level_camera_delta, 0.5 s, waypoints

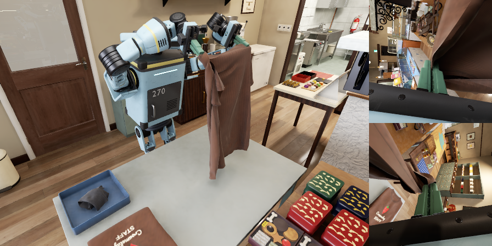R 58 164 778, 40 38 -83, 17 -92 -34, 2. L 282 175 987, 60 40 -69, -26 92 31, 3. Base. Camera 1649, 0 51 86, 100 0 0

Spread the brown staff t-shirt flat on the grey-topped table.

R497500499500500500498 L498499499500500500497 B501505500
